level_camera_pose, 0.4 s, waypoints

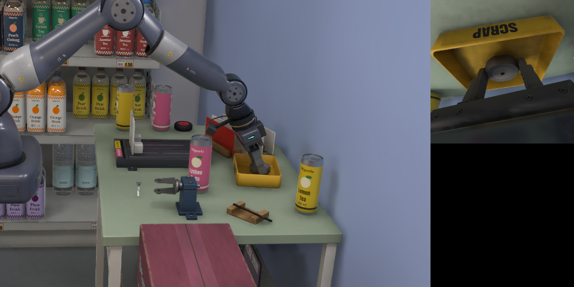R 169 680 1747, 40 91 7, -20 1 98, 54. Base. Camera 712, 3 34 94, 100 -8 0
R542670687540591507480501598054 B500500500

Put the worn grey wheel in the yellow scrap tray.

R542672687540591507480501598069
